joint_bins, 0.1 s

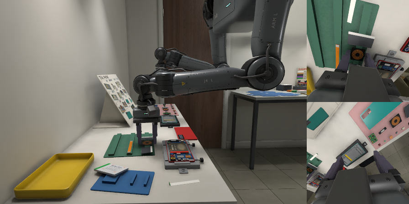R joints -15 7 -6 127 13 -112 25, 329 -250 163, 0 0 -100, -50 -87 1, 94. L joints -2 1 -13 92 -12 -90 -62, 405 143 23, 0 0 -100, -100 -5 0, 46. Torso joints 559. Base. Camera 377 775 273, 0 -99 -17, -100 0 -3

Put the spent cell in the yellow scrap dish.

128 128 128 128 128 128 128 255 126 127 130 135 127 123 127 175 128 128 128 128
